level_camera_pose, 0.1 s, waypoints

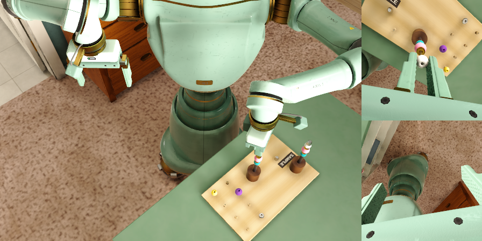R -223 670 552, 0 100 0, -100 0 6, 110. L 171 832 439, 7 99 -7, -45 -3 -89, 16. Camera 1020, -4 84 54, 100 5 0
R444668388500600500400500506110 L543708360507599493455497411016

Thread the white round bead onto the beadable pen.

R444668388500600500400500507110 L543709360507600493455496411000
